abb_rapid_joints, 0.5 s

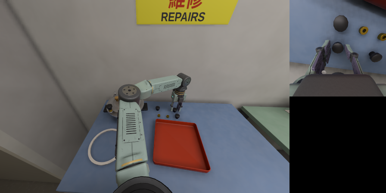R joints -13 100 95 79 79 87 -70, 762 -263 34, 0 0 -100, -9 100 0, 43. Torso joints 619. Base. Camera 243 -4 562, 79 -4 -61, -5 -100 0
MoveAbsJ [-13.5,99.8,95.4,79.4,79.3,86.6,-70.4], vmax, fine, tool0;
g_MoveTo 43.1;
Set_torso [619.0];
Set_base [0.0,0.0,0.0];

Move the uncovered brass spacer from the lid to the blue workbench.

MoveAbsJ [-13.3,107.1,88.9,74.9,73.7,95.4,-58.2], vmax, fine, tool0;
g_MoveTo 31.4;
Set_base [-0.1,0.0,0.0];
